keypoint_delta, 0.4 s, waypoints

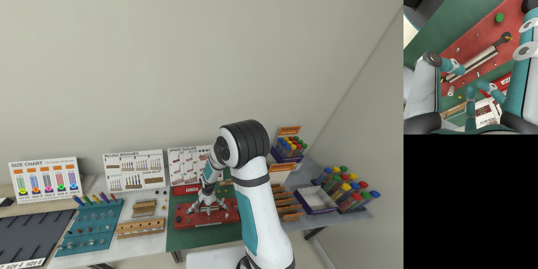R 31 827 403, 0 100 0, -11 0 99, 31, tips 0 -29 133, 113 -37 129, 12 16 133, -12 17 133, -113 -37 129. Base. Camera 956, 0 60 80, 100 0 0

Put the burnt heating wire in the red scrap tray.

R503503499499500515503500486t500509500i500500500m497496500r504494500l500500500 B500500500
